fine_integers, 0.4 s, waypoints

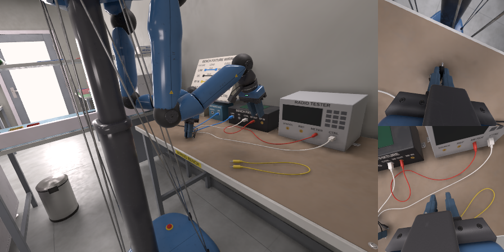R 398 -275 163, 41 -1 -91, 0 -100 0, 24. L 253 55 22, -28 -7 -96, -23 97 0, 11. Base. Camera -255 -742 403, 52 79 -33, 81 -58 -11
39836,-27506,16346,30682,-49,6508,2388,25322,5485,2249,3293,-28271,506,1064,0,0,0

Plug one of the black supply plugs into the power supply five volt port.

39745,-27524,16381,30681,-47,6508,2388,27637,8747,7249,6747,-28637,731,0,62,-3,4
